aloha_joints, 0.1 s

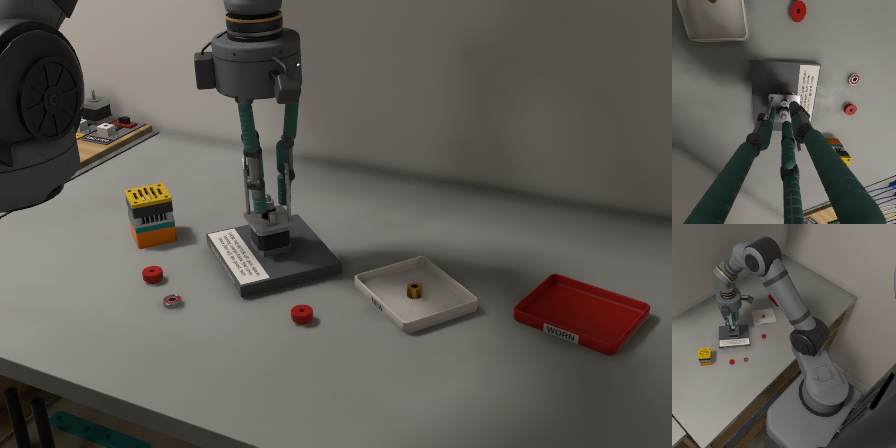R joints 31 -34 40 100 -13 48 -105, 581 -60 91, -1 -1 -100, -99 -10 1, 26. Torso joints 817. Base. Camera -217 -584 535, 78 42 -46, 46 -89 -3
[0.534, -0.590, 0.698, 1.742, -0.227, 0.830, -1.829, 0.20, 0.817, 0.000, 0.000, 0.000]

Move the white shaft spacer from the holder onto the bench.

[0.537, -0.595, 0.704, 1.750, -0.221, 0.808, -1.820, 0.20, 0.817, 0.000, 0.000, 0.000]
